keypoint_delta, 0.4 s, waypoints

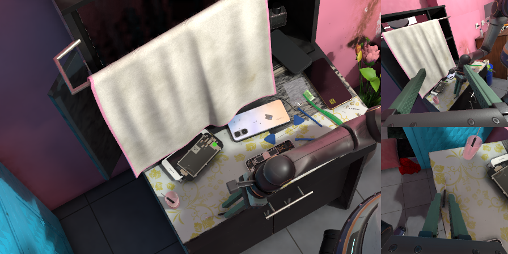R -81 1488 492, -55 83 -11, -19 0 98, 16. L -117 1168 245, 24 7 97, 94 24 -25, 80. Camera 1518, -11 89 44, 99 12 0

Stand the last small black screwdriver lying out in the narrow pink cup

R500517500500499499499499499
